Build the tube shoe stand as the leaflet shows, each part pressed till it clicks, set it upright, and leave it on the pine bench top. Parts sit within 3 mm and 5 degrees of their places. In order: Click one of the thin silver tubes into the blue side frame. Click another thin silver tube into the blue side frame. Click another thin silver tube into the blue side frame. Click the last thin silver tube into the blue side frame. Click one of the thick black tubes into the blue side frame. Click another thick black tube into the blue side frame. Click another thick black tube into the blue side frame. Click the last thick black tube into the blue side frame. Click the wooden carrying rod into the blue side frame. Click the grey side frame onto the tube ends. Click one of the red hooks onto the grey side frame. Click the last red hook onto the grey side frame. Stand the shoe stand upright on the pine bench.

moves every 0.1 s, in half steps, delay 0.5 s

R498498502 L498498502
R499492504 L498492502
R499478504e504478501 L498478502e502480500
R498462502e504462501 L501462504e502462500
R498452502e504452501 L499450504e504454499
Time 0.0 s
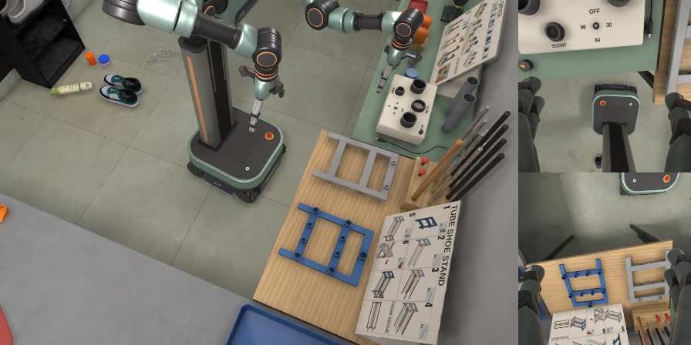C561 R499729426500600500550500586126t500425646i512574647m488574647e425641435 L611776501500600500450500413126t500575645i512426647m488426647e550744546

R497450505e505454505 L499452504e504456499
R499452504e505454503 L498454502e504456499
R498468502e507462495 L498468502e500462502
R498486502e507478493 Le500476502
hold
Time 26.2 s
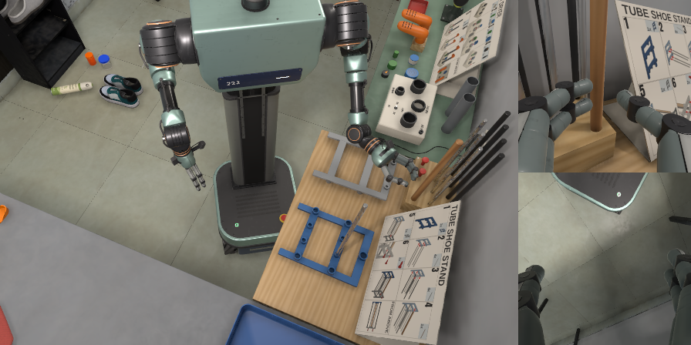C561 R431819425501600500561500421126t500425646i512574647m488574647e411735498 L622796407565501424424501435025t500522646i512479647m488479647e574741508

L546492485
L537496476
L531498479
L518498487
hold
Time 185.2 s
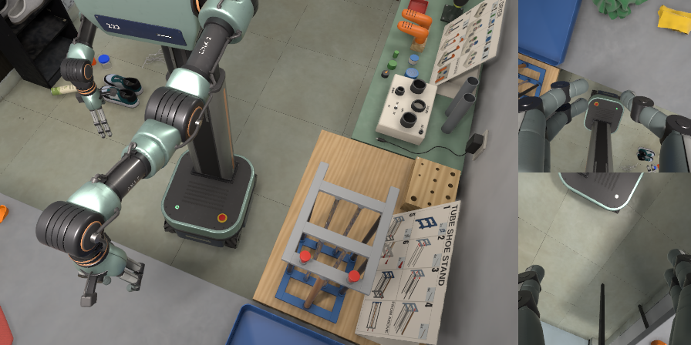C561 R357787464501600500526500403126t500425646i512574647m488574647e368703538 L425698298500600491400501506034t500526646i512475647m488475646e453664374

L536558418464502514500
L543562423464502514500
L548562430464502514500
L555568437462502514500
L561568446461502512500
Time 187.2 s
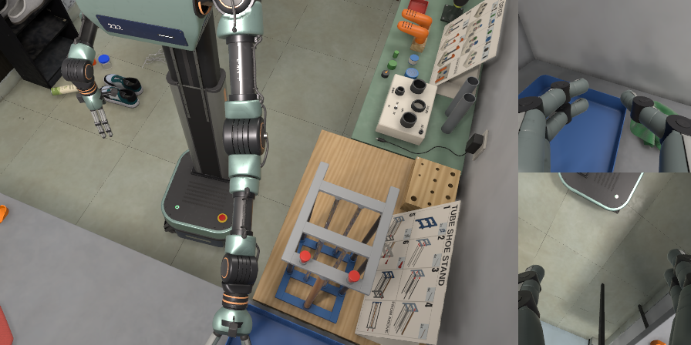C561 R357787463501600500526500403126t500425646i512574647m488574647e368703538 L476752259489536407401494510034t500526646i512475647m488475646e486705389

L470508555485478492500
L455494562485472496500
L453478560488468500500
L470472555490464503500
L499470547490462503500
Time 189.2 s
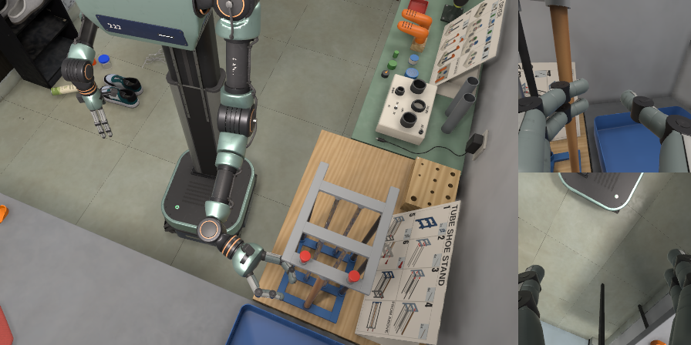C561 R357787463501600500526500403126t500425646i512574647m488574647e368703538 L512751308581503442442500418034t500526646i512475647m488475646e480724416

hold
hold
L500498502
hold
L498498502
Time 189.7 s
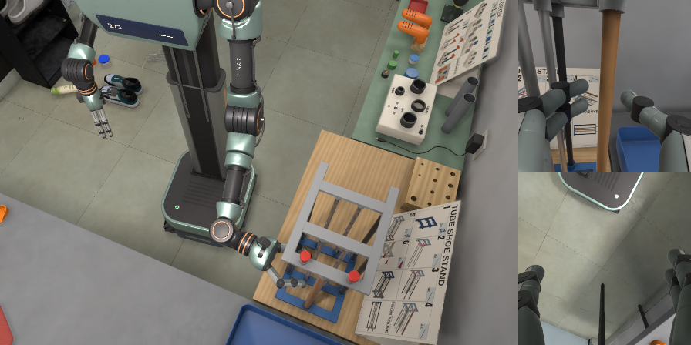C561 R357787463501600500526500403126t500425646i512574647m488574647e368703538 L523751315588500453453500412034t500526646i512475647m488475646e484724416

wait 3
L517498491
L534498483
L537496480
L534498483
L521498491
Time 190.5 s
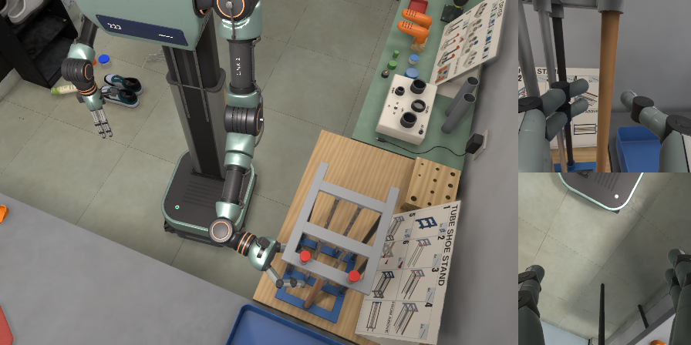C561 R357787463501600500526500403126t500425646i512574647m488574647e368703538 L522751315588500453453500412034t500526646i512475647m488475646e484724416

hold
hold
L498498502
hold
hold
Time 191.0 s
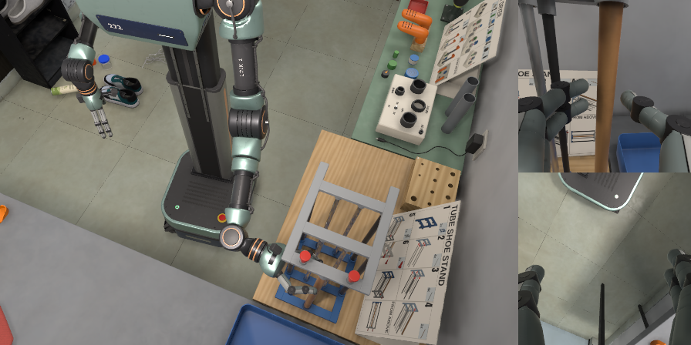C561 R357787463501600500526500403126t500425646i512574647m488574647e368703538 L530751310588500453453500412034t500526646i512475647m488475646e487722412

Lt500496500i500504500m500504500
L500498500t500495500i500505500
Lt500495500i500505500m500504500
Lt500495500i500505500m500504500
Lt500495500i500505500m500504500
Lt500495500i500505500m500504500
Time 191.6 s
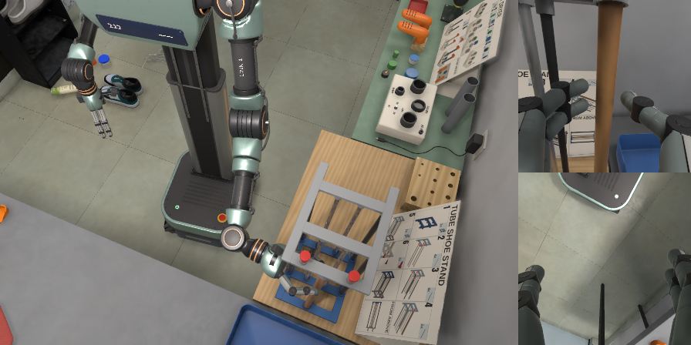C561 R357787463501600500526500403126t500425646i512574647m488574647e368703538 L530750310588500453453500412034t500526646i512475647m488475646e488721411

Lt500495500i500505500m500504500
Lt500499500i500501500m500504500
Li500502499m500500501
L503496504t500488495i500510496m500508497
L506488513498500502500t500476488i500519492m500517493
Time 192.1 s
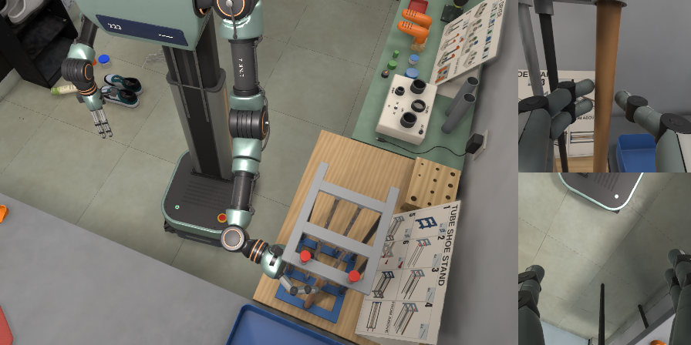C561 R357787463501600500526500403126t500425646i512574647m488574647e368703538 L530750310588500453453500412021t500519645i512482647m488480646e488721411

L510480523494500503500t500468482i500525489m500523489
L513472530490500503500t500470483
L513470532488500504500i500524489
L517464542486500504500
L522460553483500505500
L526456563479500507500
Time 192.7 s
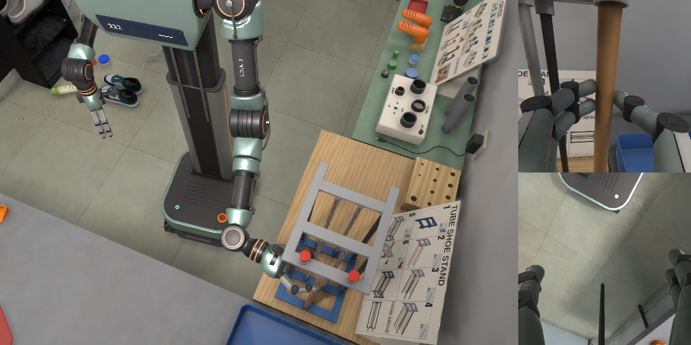C561 R357787463501600500526500403126t500425646i512574647m488574647e368703538 L530750311588501453453499412014t500516645i512485646m488484646e488722412

L529456568479500509500
L532458574479500509500
L532462574479500507500
L532466576477498508500
L532470578477498508500
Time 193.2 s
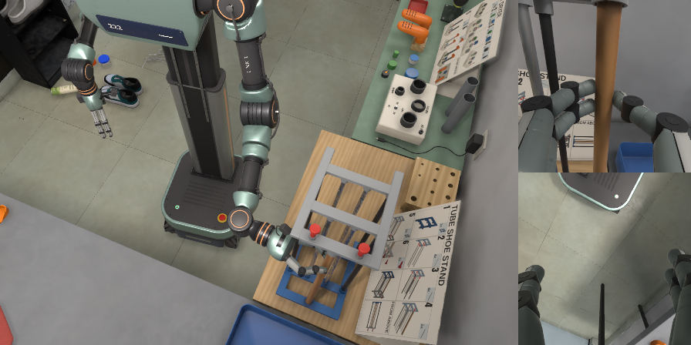C561 R357787463501600500526500403126t500425646i512574647m488574647e368703538 L535742321588499453453487413013t500515645i512485646m488484646e496726425

L532474576479500507500
L532478578479500507500
L533480580477500510500
L532480578477498510500
L532480576479498507500
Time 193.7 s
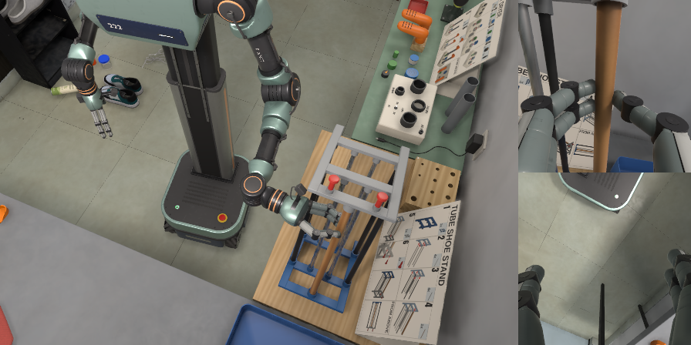C561 R357787463501600500526500403126t500425646i512574647m488574647e368703538 L543733340588498453455466417013t500515645i512485646m488484646e512725443

L532478574479500507500
L524482563477500508500
L518488552475498508500t500473485i500527488
L506500527473496510500
L494508503473498510500i500528487m500524489
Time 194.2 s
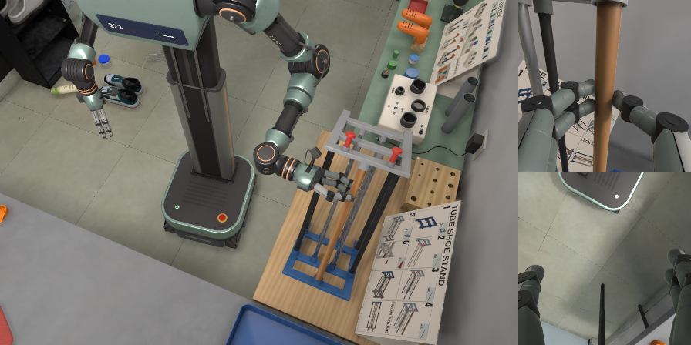C561 R358787464500600500526500403126t500425646i512574647m488574647e368703538 L552727361589496454459446426013t500515645i512484646m488484646e532712459

L490518498473498510500
L495524505473498510500i500526488m500526488
L506530527473498510500
L518534552473500508500
L524540565477500508500t500475486i500528486
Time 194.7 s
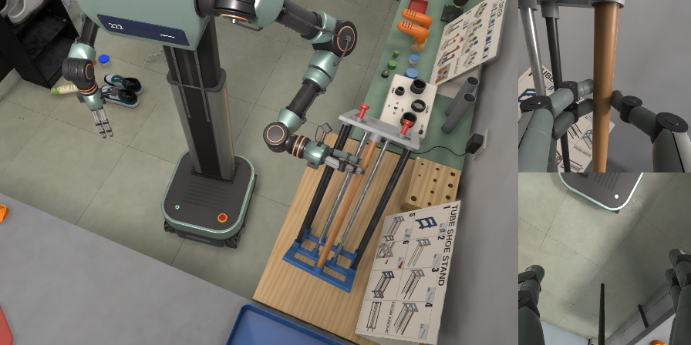C561 R358787464500600500526500403126t500425646i512574647m488574647e368703538 L559726376589495456467425442013t500513644i512483647m488482646e543700465

L525544569479500507500
L525546569479500507500
L524546567479500507500t500473485i500526487m500524489
L524546563479500509500
L522548563479500509500
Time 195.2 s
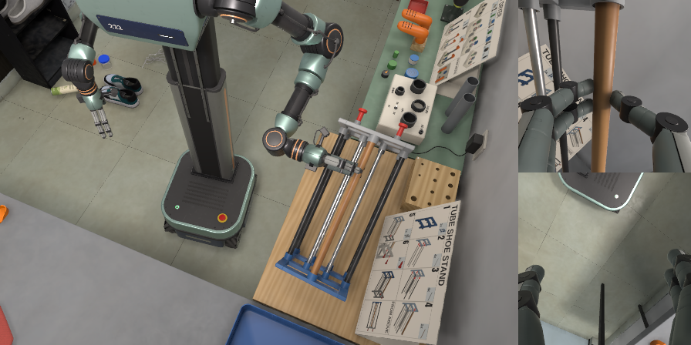C561 R358787463500600500526500403126t500425646i512574647m488574647e368703538 L561735382590493458475411462013t500513644i512483647m488483646e538702472

L521546557481500507500
L518542552483498507500
L514534538486498504500
L508524527490500503500
L508520523490500503500
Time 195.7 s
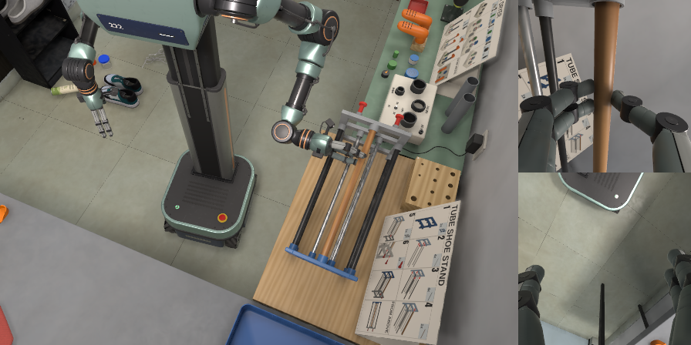C561 R358787464500600500526500403126t500425646i512574647m488574647e368703538 L568747399591492459482404479013t500514644i512483646m488483646e536701480

L508522523492500503500
L508522523492500501500
L505522521492500501500
L505522521492498503500
L505520517492498503500
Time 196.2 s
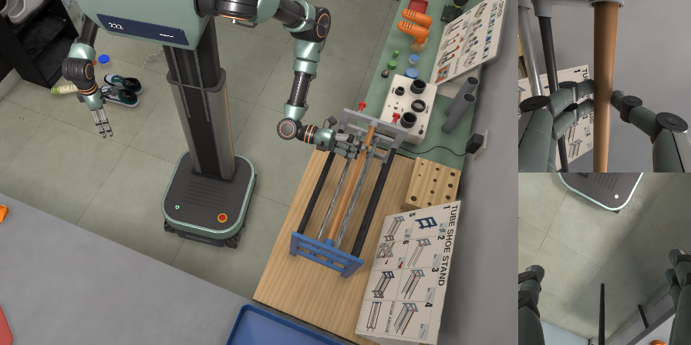C561 R358787464500600500526500403126t500425646i512574647m488574647e368703538 L573758411592492461488401493013t500514644i512483646m488483646e531703484

L502510510494500501500
hold
hold
L501502504
L501504504t500479490i500520492m500518493
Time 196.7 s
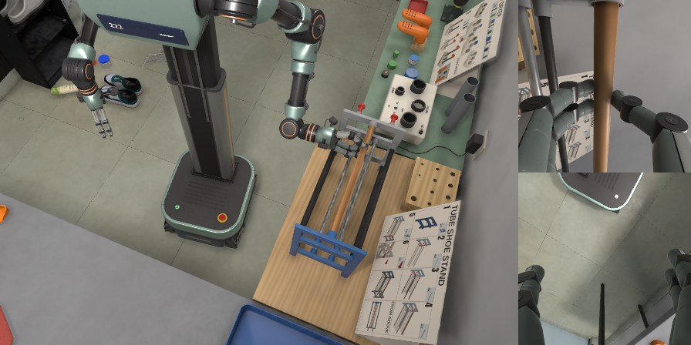C561 R358787464500600500526500403126t500425646i512574647m488574647e368703538 L575766418592492461492400501013t500514644i512483646m488483646e527705485

L499504504t500493497i500507498m500506498
Lt500501500i500499500m500499500
L499502504t500501500i500497500m500497500
L497500505t500502500i500496500m500496500
L483500509t500502499i500495500m500495500
L468500515t500511499i500491500m500490500
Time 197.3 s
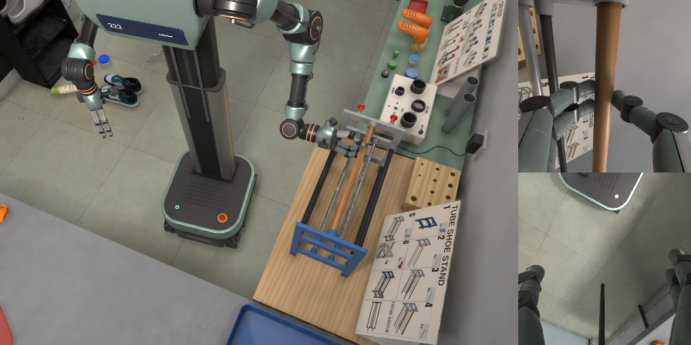C561 R357787464501600500526500403126t500425646i512574647m488574647e368703538 L575767418592491461492400504013t500515645i512484646m488484645e526706485

L456498517t500511500i500492500m500492501
L448498518
L435498524t500503500i500497500
L422498532t500501500
L414498535m500499500
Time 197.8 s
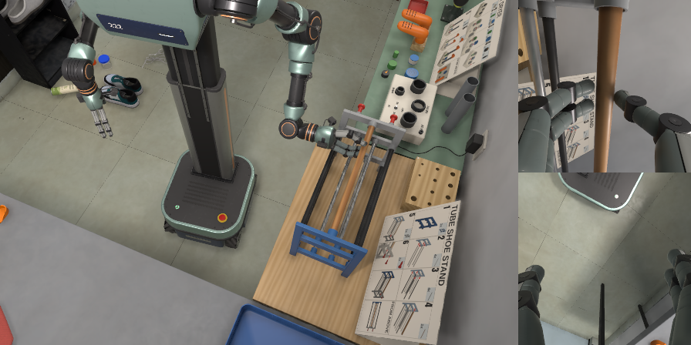C561 R357787464500600500526500403126t500425646i512574647m488574647e368703538 L574767420592491462492400504021t500519645i512481646m488480646e525706486

L408498536i500499500
L412498536
L422500530
L441500521
L460500516
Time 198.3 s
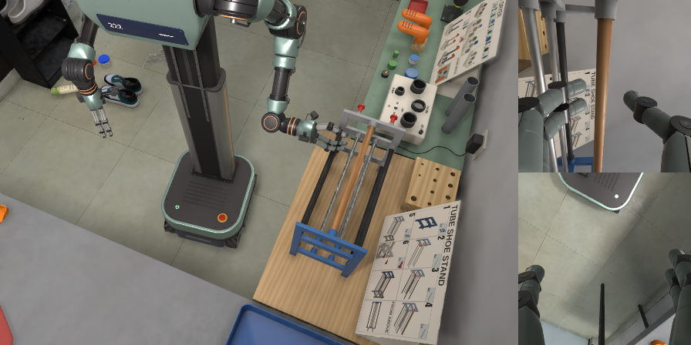C561 R357787464500600500526500403126t500425646i512574647m488574647e368703538 L558767426592492462493400504039t500529645i512473646m488473647e514708494

L481500507
hold
hold
hold
hold
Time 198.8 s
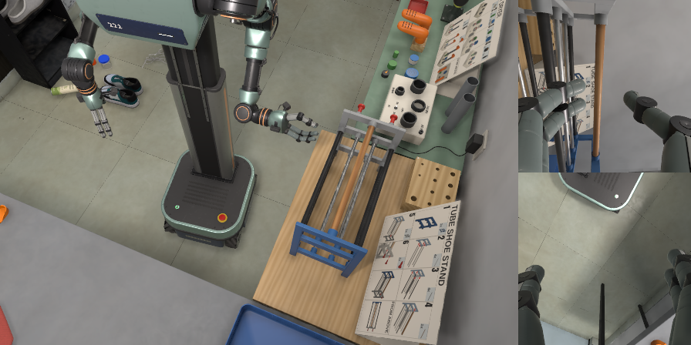C561 R357787464501600500526500403126t500425646i512574647m488574647e368703538 L536767435592492462493400504040t500529645i512472646m488472647e494708502

hold
L500500498
L499500496
hold
hold
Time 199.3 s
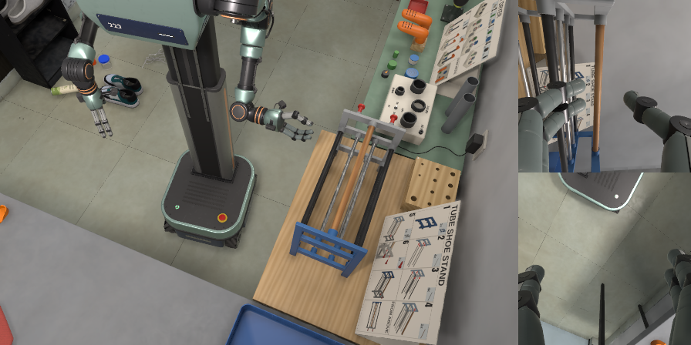C561 R357787464501600500526500403126t500425646i512574647m488574647e368703538 L534767436592491462492400504040t500529645i512472646m488472647e492707503

hold
hold
hold
hold
hold
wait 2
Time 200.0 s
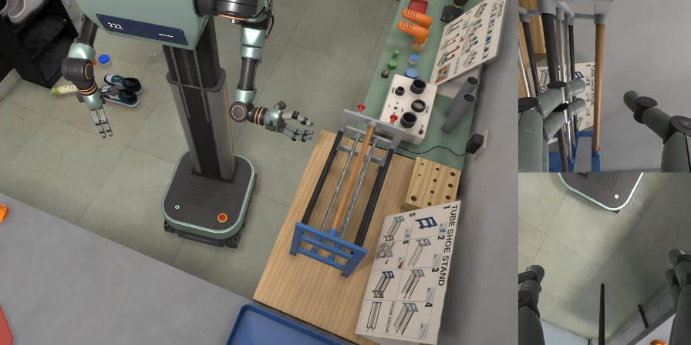C561 R357787464501600500526500403126t500425646i512574647m488574647e368703538 L534767436592491462492400504040t500529645i512472646m488472647e492708503

hold
hold
hold
hold
hold
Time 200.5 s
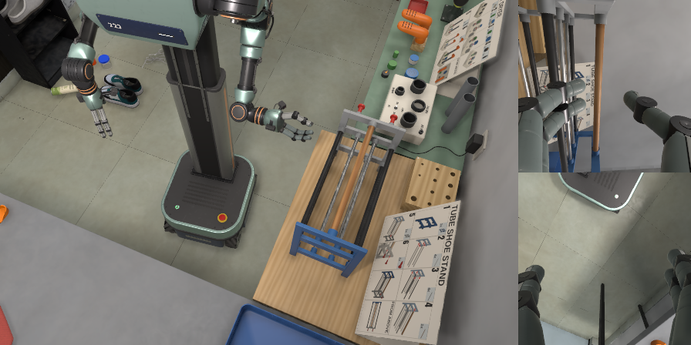C561 R357787464501600500526500403126t500425646i512574647m488574647e368703538 L534767436592491462492400504040t500529645i512472646m488472647e492708503

done
